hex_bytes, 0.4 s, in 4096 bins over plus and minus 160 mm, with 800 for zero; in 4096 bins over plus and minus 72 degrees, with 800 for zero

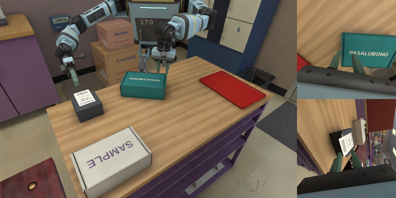R -369 511 771, 46 46 -76, 25 -89 -39, 28. L 72 478 821, 0 100 0, -95 0 30, 35. Base. Camera 624, 0 63 78, 100 0 0

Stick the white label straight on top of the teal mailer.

82F7569107597FF7FEBF3800800800800800800AEE800800800
